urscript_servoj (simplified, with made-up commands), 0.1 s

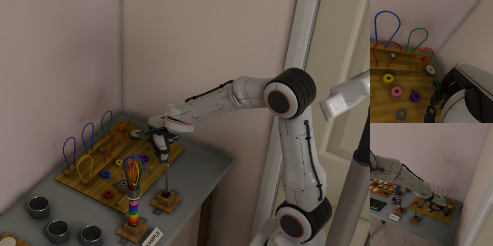R joints 10 12 122 -63 27 74, 602 -153 54, 0 -1 -100, 74 -67 1, 8, tips 24 45 155, 25 87 157, 9 62 100, -14 57 89, -30 56 80. Torso joints 510. Base. Camera -148 1135 1395, 36 -69 -63, -86 -50 6
servoj([0.1768, 0.2077, 2.1277, -1.1020, 0.4676, 1.2872])
rq_move(240)
set_thumb([0.024, 0.045, 0.155])
set_index([0.025, 0.087, 0.157])
set_middle([0.009, 0.062, 0.100])
set_ring([-0.014, 0.057, 0.089])
set_little([-0.030, 0.056, 0.080])
set_torso([0.510])
set_base([0.000, 0.000, 0.0000])

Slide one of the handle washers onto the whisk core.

servoj([0.1639, 0.0674, 2.1826, -0.8837, 0.4632, 0.9759])
rq_move(243)
set_thumb([0.024, 0.046, 0.154])
set_index([0.025, 0.086, 0.156])
set_middle([0.009, 0.062, 0.099])
set_ring([-0.014, 0.058, 0.089])
set_little([-0.030, 0.056, 0.081])
